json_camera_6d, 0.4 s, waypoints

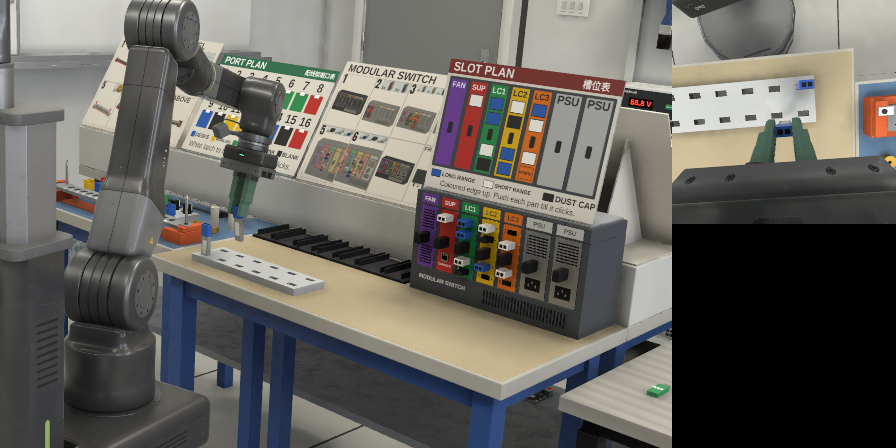R -193 -29 2016, -23 97 6, -74 -21 64, 18. Base. Camera 574, 7 -97 -24
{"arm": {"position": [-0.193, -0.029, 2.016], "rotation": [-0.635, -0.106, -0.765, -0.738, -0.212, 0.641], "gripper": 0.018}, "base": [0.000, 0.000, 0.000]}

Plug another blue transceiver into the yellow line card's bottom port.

{"arm": {"position": [-0.066, 0.022, 1.923], "rotation": [-0.667, 0.372, -0.646, -0.737, -0.205, 0.644], "gripper": 0.000}, "base": [0.000, 0.000, 0.000]}
